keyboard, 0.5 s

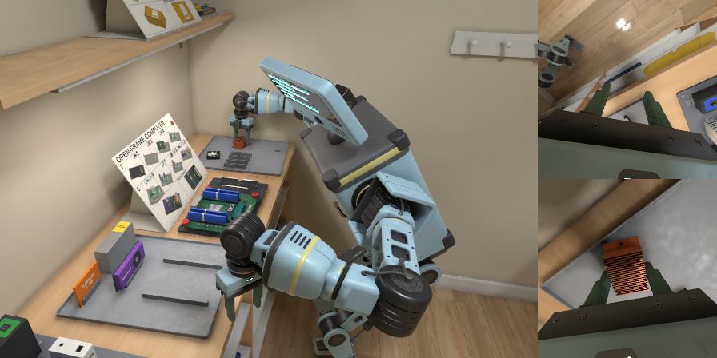R -120 756 1709, 0 100 -1, 86 0 -51, 57. L -44 674 590, 0 100 0, -82 -1 -57, 58. Base. Camera 786, 1 50 87, 100 -2 0

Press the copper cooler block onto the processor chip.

R> a3 r44 s43 q6 x10
